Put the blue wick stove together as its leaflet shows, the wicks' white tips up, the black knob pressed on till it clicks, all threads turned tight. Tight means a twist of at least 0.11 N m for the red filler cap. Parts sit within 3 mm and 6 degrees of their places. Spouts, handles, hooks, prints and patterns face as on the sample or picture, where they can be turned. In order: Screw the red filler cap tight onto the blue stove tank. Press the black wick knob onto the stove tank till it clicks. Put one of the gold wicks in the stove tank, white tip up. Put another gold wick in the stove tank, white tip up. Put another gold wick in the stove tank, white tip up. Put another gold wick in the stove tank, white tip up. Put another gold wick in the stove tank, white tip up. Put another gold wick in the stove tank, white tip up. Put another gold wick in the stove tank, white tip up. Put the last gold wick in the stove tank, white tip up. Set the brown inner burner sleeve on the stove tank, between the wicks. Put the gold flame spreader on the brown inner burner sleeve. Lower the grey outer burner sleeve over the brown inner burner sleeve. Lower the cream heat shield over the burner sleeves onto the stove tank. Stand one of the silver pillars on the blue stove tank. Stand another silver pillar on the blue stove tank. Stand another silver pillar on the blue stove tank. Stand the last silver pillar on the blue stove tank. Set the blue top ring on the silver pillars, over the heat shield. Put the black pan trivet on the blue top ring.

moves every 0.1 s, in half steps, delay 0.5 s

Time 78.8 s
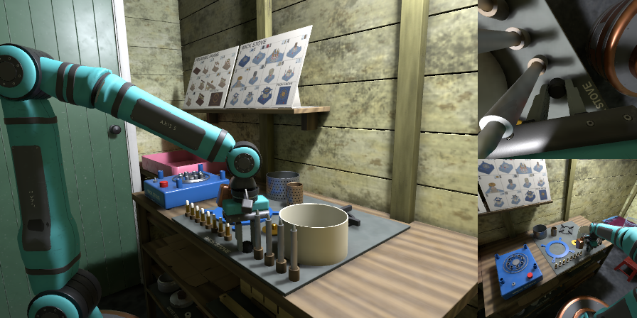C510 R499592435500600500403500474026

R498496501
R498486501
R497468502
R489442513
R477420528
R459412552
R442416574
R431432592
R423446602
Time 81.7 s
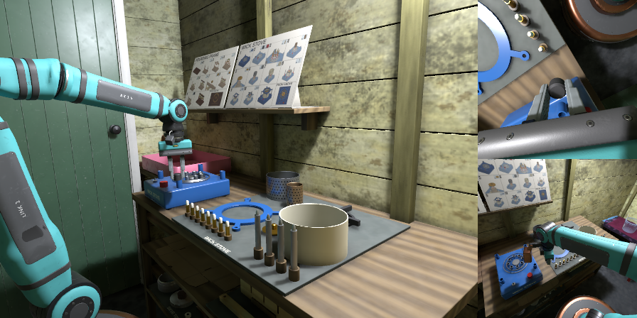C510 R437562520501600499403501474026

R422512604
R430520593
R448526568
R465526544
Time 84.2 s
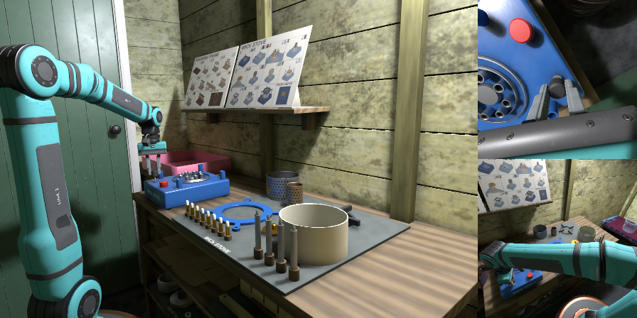C510 R408569560500600500403500474026

R501520497
R501522497
R499524498
hold
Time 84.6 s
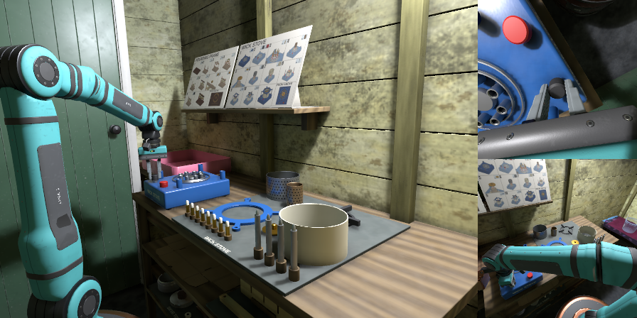C510 R408574560500600500403500474026

hold
R499516498
R499506498
R499500498
R499494498
hold
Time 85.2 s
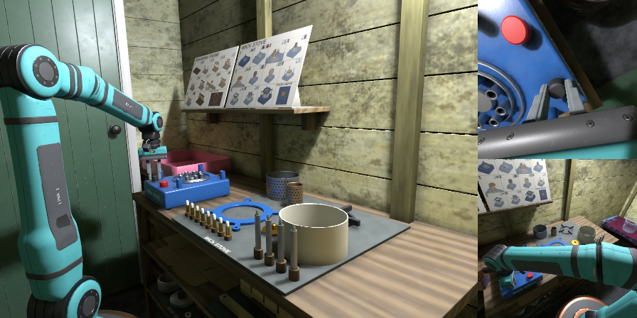C510 R408574560500600500403500474026

hold
hold
hold
R499496498500500500516
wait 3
R501496497
R501486497
R502470496
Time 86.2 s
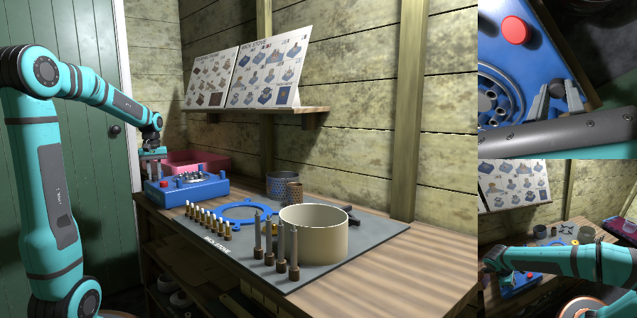C510 R408574560500600500403500474042

R506450487500496500500
R517438474500492500484
R537442445500484500500
R559454419500478500500
R573474396500474500500
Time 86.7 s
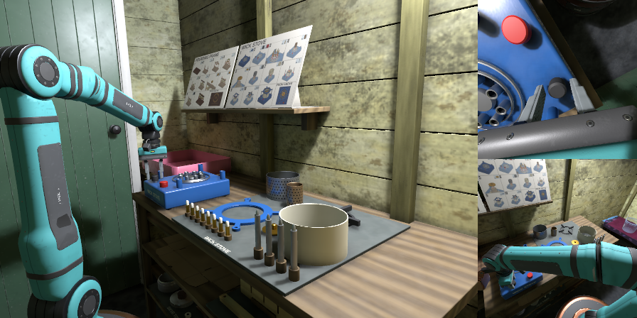C510 R408573560500600500403500474042

R581490387500474500500
R582506384500472500500
R584514383499472498500
R582520384499472498500
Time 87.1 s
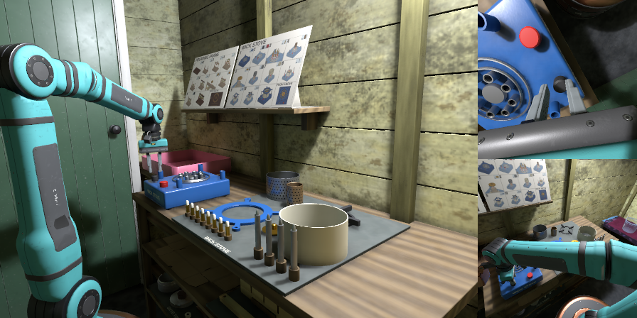C510 R412564555500600500405500468026

R583524385499472498500
R583528385499472498500
R583534388499472498500
R574542398499474498500
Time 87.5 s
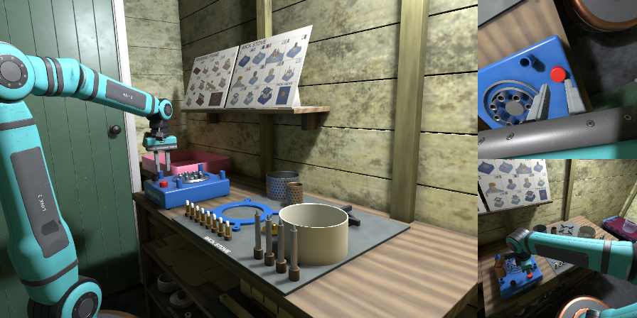C510 R424562539499600501410500455026

R563552414499476498500
R541554441
R522546466
R508530486
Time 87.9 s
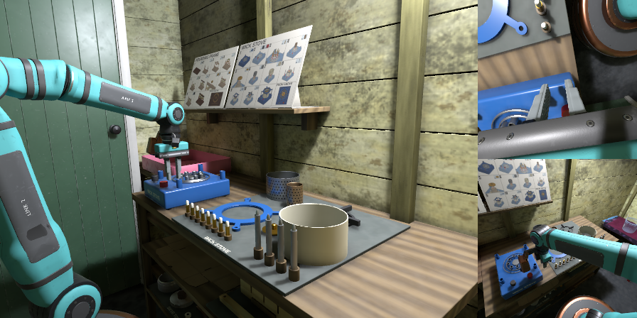C510 R439567517499600501420500439026

R503514493497498499500
hold
hold
hold
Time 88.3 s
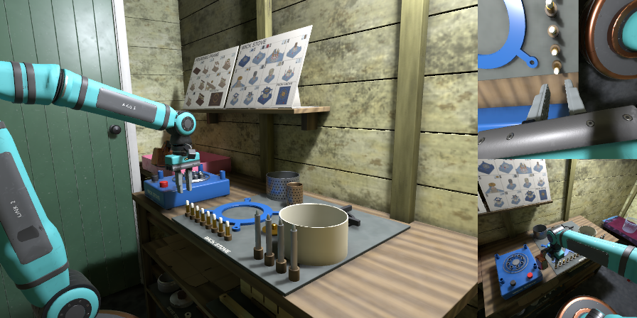C510 R449575504500600501429500430026

R498502501
R498508501
R500518500
R499528498
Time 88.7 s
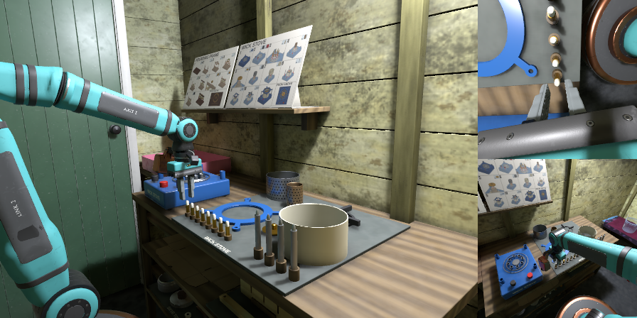C510 R450578502500600500429500429026

R499536498
R499536498
R499528498
R497520499
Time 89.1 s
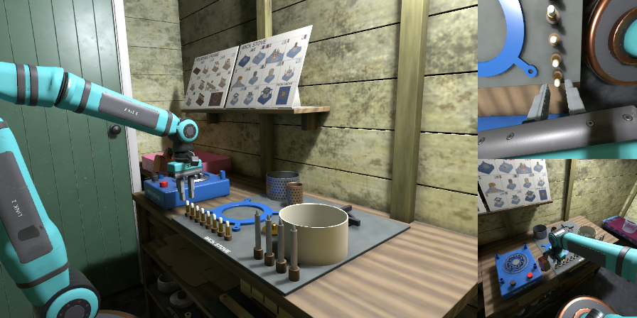C510 R450579503500600500429500429026

hold
hold
hold
R499498498502500499482
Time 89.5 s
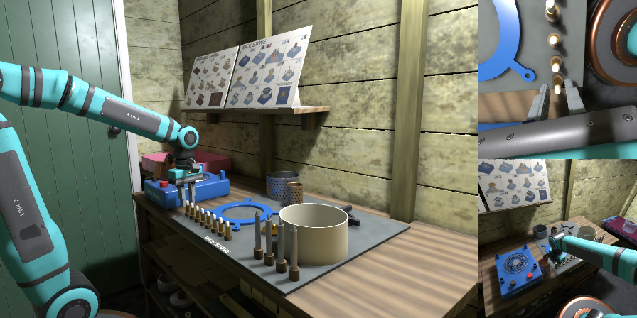C510 R450585503500600500429500429026

hold
hold
hold
hold
